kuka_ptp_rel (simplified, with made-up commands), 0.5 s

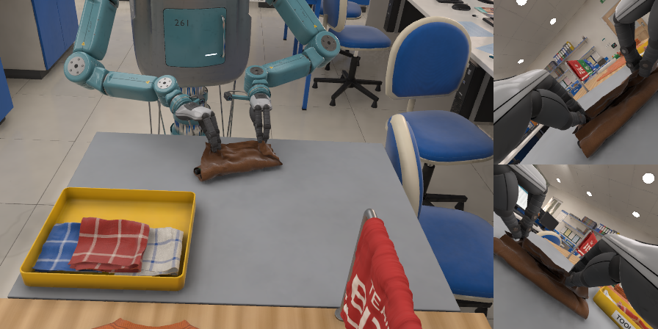R joints 41 24 -61 98 -25 -37 71, 584 -13 54, 58 31 -75, 71 26 66, 0, tips 14 43 126, 17 54 126, 4 49 127. L joints 50 36 -77 108 -31 -64 93, 575 110 58, 65 -10 -75, -75 1 -66, 0, tips 12 -40 125, 17 -50 125, 4 -45 125. Torso joints 270. Base. Camera 1578 -201 685, -80 22 -56, 23 97 5

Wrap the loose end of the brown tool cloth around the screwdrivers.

R: PTP_REL {A1 -1.05, A2 1.22, A3 -0.11, A4 2.51, A5 -0.38, A6 -1.11, A7 0.07}
L: PTP_REL {A1 -1.02, A2 0.57, A3 -0.42, A4 2.61, A5 -0.81, A6 -1.97, A7 -0.39}
